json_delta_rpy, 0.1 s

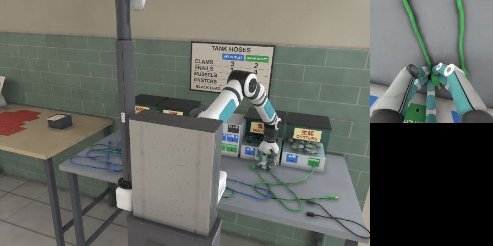R 634 -224 16, 1 0 -100, 58 81 1, 23, tips 0 -15 147, 16 -5 148, 15 18 148, -13 16 148, -15 -5 147. Base. Camera -824 -307 751, 88 34 -34, 37 -93 2

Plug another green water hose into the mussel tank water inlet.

{"arm": {"grip": 0.09, "thumb": {"thumb_x": 0.0, "thumb_y": -0.4, "thumb_z": -2.0}, "index": {"index_x": -0.9, "index_y": -0.4, "index_z": -2.5}, "middle": {"middle_x": -5.3, "middle_y": -7.7, "middle_z": -1.5}, "ring": {"ring_x": -0.3, "ring_y": -0.1, "ring_z": -2.0}, "little": {"little_x": 1.2, "little_y": -0.2, "little_z": -2.3}}}
